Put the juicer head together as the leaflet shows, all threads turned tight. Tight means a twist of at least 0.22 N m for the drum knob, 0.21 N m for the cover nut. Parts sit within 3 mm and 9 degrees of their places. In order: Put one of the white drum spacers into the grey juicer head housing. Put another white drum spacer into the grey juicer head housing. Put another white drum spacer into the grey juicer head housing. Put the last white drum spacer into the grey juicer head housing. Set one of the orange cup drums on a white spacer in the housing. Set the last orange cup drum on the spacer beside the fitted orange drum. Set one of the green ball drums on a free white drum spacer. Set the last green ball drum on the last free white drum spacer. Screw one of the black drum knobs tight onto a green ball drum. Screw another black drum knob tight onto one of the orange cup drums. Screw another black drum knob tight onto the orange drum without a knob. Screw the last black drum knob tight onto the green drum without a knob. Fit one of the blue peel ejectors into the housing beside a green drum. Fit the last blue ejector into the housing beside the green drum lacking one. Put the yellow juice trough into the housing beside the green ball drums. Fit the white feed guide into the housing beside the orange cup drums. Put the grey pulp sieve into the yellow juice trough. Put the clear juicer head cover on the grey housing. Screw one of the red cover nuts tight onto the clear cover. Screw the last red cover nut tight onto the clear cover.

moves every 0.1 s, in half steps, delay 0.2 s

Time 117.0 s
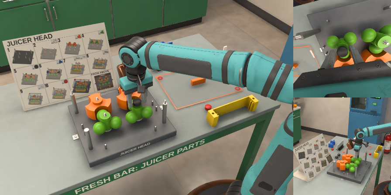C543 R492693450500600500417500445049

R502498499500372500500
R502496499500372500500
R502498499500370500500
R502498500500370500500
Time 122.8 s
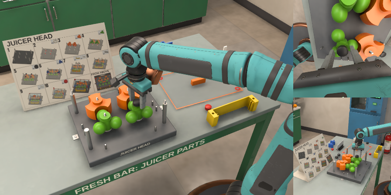C543 R492693450499600500423499564048

R502498499500372500500
R502498500500372500500
R502498498500372500500
R503498499500370500500
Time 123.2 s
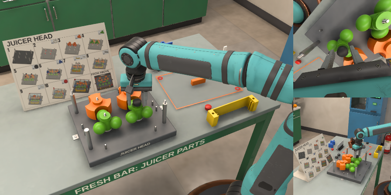C543 R492693450500600500401500488048

R501498498500370500500
R501496499500372500500
R502496499501372502500
R502498499501372502500
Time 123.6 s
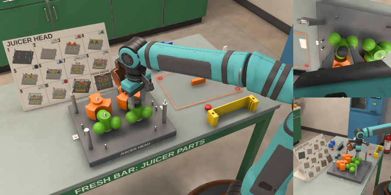C543 R492693450500600500441500419048

R502498500500372500500
R502498500500372500500
R502498498500372500500
R503498499500372500500
